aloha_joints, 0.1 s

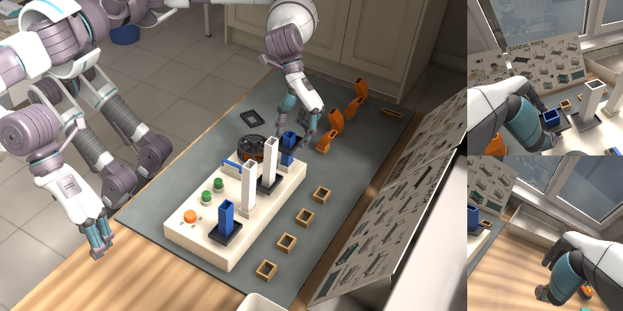R joints 147 92 -92 107 -103 77 -151, 641 -624 235, 0 0 -100, 97 -26 0, 45, tips 22 26 153, 30 90 155, 6 91 155. L joints 126 34 -82 104 64 -67 80, 804 -52 175, -3 -38 -93, -100 3 2, 32, tips 23 -19 153, 22 -86 155, 9 -56 79. Torso joints 293. Base. Camera 1241 -1024 1077, -40 62 -68, 83 55 1
[2.197, 0.600, -1.437, 1.815, 1.121, -1.167, 1.395, 0.27, 0.023, -0.019, 0.153, 0.022, -0.086, 0.155, 0.009, -0.056, 0.079, 2.560, 1.610, -1.604, 1.866, -1.803, 1.336, -2.628, 0.37, 0.022, 0.026, 0.153, 0.030, 0.090, 0.155, 0.006, 0.091, 0.155, 0.293, 0.000, 0.000, 0.000]

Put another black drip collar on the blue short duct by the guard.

[2.157, 0.604, -1.446, 1.822, 1.078, -1.145, 1.405, 0.14, 0.024, -0.031, 0.152, 0.024, -0.076, 0.152, 0.009, -0.055, 0.079, 2.560, 1.610, -1.604, 1.866, -1.803, 1.336, -2.628, 0.37, 0.021, 0.026, 0.153, 0.030, 0.090, 0.154, 0.006, 0.090, 0.155, 0.293, 0.000, 0.000, 0.000]
